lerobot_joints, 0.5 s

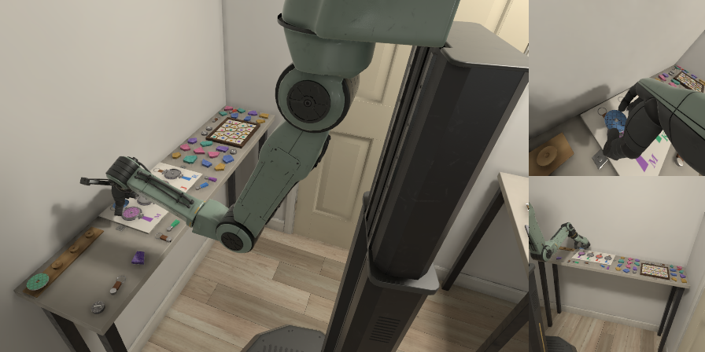R joints 11 15 92 -25 -77 64, 663 -187 44, 25 8 -97, 31 -95 0, 27, tips 22 25 129, 22 87 131, 8 54 76, -14 52 68. Torso joints 714. Base. Camera 79 523 787, 13 -79 -60, -98 -18 3
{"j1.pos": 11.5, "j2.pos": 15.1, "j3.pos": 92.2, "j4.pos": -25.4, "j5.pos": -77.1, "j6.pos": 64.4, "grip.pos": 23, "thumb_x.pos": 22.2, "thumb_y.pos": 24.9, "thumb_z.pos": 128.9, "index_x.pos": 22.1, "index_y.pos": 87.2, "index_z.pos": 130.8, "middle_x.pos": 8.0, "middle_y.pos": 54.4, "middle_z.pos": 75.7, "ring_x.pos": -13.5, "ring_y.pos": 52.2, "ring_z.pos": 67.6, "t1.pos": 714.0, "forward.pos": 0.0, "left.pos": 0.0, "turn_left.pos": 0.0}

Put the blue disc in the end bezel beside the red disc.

{"j1.pos": 25.2, "j2.pos": 16.8, "j3.pos": 90.2, "j4.pos": -20.3, "j5.pos": -73.8, "j6.pos": 52.2, "grip.pos": 10, "thumb_x.pos": 22.0, "thumb_y.pos": 29.3, "thumb_z.pos": 127.0, "index_x.pos": 22.8, "index_y.pos": 80.7, "index_z.pos": 128.6, "middle_x.pos": 8.0, "middle_y.pos": 54.0, "middle_z.pos": 75.9, "ring_x.pos": -13.5, "ring_y.pos": 52.3, "ring_z.pos": 67.6, "t1.pos": 714.0, "forward.pos": 0.0, "left.pos": 0.0, "turn_left.pos": 0.0}
